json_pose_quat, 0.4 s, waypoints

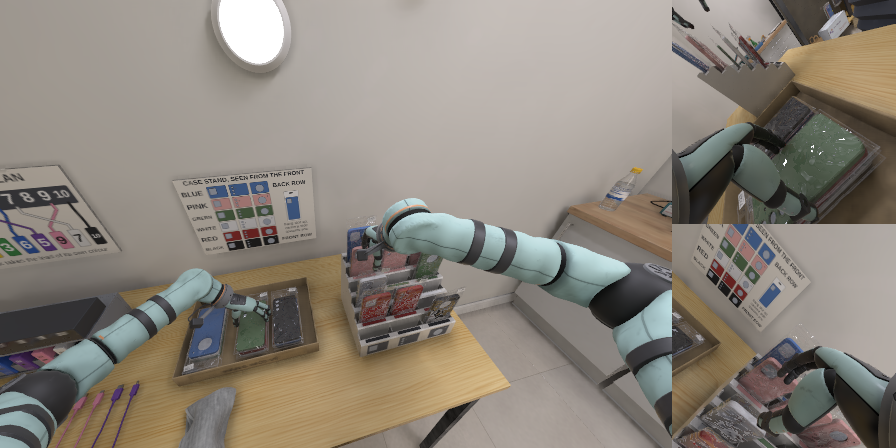R 517 -31 298, 9 3 -100, 95 30 9, 48, tips 13 8 104, 20 69 106, 6 68 105. L 468 307 48, 0 -2 -100, -33 94 -2, 76, tips 12 5 104, 17 -83 105, 3 -83 105. Base. Head 6 32. Camera 109 10 674, 82 9 -57, 11 -99 0
{"right": {"position": [0.517, -0.031, 0.298], "rotation": [0.028, 0.592, 0.804, 0.038], "gripper": 0.048, "thumb": [0.013, 0.008, 0.104], "index": [0.020, 0.069, 0.106], "middle": [0.006, 0.068, 0.105]}, "left": {"position": [0.468, 0.307, 0.048], "rotation": [0.004, 0.166, -0.986, 0.011], "gripper": 0.076, "thumb": [0.012, 0.005, 0.104], "index": [0.017, -0.083, 0.105], "middle": [0.003, -0.083, 0.105]}, "base": [0.000, 0.000, 0.000], "head": [0.106, 0.557]}

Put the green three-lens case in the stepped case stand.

{"right": {"position": [0.519, 0.039, 0.315], "rotation": [-0.110, 0.721, 0.684, 0.013], "gripper": 0.046, "thumb": [0.013, 0.010, 0.104]}, "left": {"position": [0.456, 0.266, 0.118], "rotation": [-0.137, 0.019, -0.990, 0.018], "gripper": 0.061, "thumb": [0.013, -0.008, 0.106], "index": [0.017, -0.075, 0.106], "middle": [0.003, -0.079, 0.105]}, "head": [0.106, 0.559]}
